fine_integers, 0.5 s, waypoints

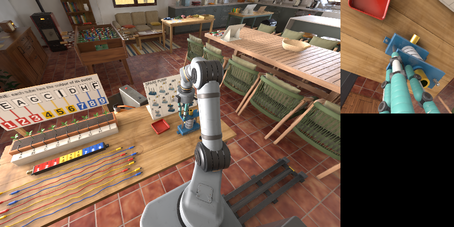R 540 -220 175, 0 0 -100, 95 -32 0, 33. Camera 14 133 807, 64 -31 -70, -44 -90 0
53974,-22012,17530,-25517,-18313,-44,3280

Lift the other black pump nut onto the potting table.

53921,-22055,17526,-31412,-923,-35,3283
